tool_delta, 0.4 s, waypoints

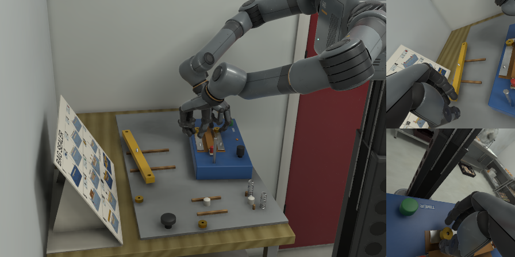R 109 745 1564, -1 100 -1, 86 1 -51, 27, tips 17 25 124, 26 69 124, 6 69 124, -13 40 66. L 29 633 1281, 1 100 0, 84 -1 -55, 12, tips 16 -33 124, 25 -61 125, 6 -61 124, -13 -40 67. Base. Camera 840, 1 44 90, 100 -3 0

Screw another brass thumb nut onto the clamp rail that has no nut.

R499501502500500405501t500500500i500500500m500500500r500500500 L500500500500500500501t500500500i500500500m500500500r500500499
